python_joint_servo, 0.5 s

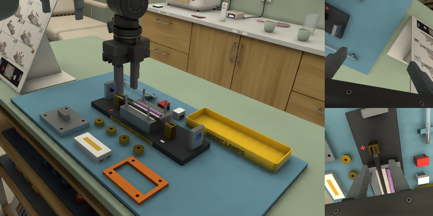R joints 107 13 -119 79 -69 21 -100, 604 -161 949, 1 0 -100, 97 -26 1, 36. L joints 121 -7 -128 54 -76 48 146, 626 70 1098, 0 0 -100, 0 100 0, 110. Torso joints 714. Camera 50 -554 1258, 78 40 -48, 49 -87 7
right.servo_j([1.873, 0.230, -2.070, 1.371, -1.207, 0.363, -1.743])
right.gripper.move(0.036)
left.servo_j([2.106, -0.121, -2.229, 0.938, -1.320, 0.845, 2.556])
left.gripper.move(0.110)
torso.move(0.714)

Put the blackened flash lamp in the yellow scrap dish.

right.servo_j([1.853, 0.231, -2.069, 1.381, -1.195, 0.348, -1.730])
left.servo_j([2.106, -0.119, -2.227, 0.941, -1.319, 0.842, 2.558])
